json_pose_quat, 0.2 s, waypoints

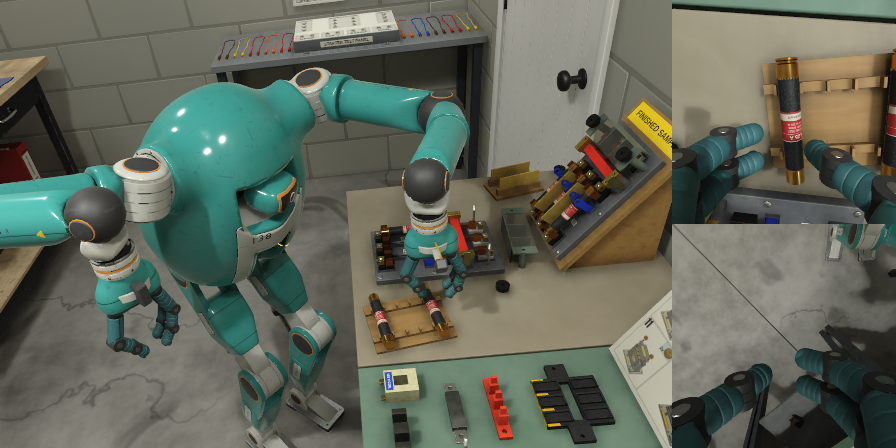R 330 -405 173, 0 0 -100, -5 100 0, 17, tips 0 -17 145, 12 16 146, -12 16 147. L 551 24 71, 4 5 -100, -71 -70 -6, 30, tips 0 24 146, 12 -23 147, -12 -22 147. Base. Camera 964 -596 772, -59 56 -59, 74 66 -11
{"right": {"position": [0.330, -0.405, 0.173], "rotation": [0.001, 0.025, -1.000, 0.001], "gripper": 0.017, "thumb": [0.000, -0.017, 0.145], "index": [0.012, 0.016, 0.146], "middle": [-0.012, 0.016, 0.147]}, "left": {"position": [0.551, 0.024, 0.071], "rotation": [0.031, -0.922, 0.387, -0.008], "gripper": 0.030, "thumb": [0.000, 0.024, 0.146], "index": [0.012, -0.023, 0.147], "middle": [-0.012, -0.022, 0.147]}, "base": [0.000, 0.000, 0.000]}

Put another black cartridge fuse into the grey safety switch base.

{"right": {"position": [0.330, -0.405, 0.172], "gripper": 0.016}, "left": {"position": [0.559, 0.013, 0.059], "rotation": [0.034, -0.943, 0.330, -0.010], "index": [0.012, -0.024, 0.146]}}
